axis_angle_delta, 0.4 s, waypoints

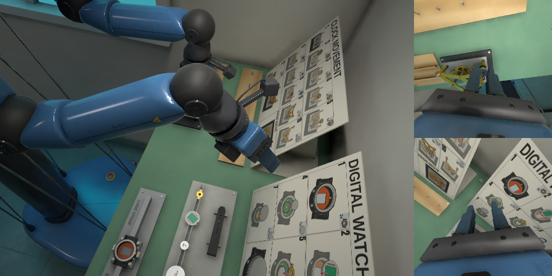R 630 -253 1078, 61 -4 -79, 45 -80 39, 38. L 509 21 966, 0 0 -100, -61 -79 -1, 18. Base. Camera 478 -520 1520, 8 58 -81, 100 -6 5

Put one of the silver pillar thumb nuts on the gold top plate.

right position: 0.0 0.0 0.0
left position: 0.1 -0.1 -1.0; gripper: 0.0
base: 0.0 0.0 0.0
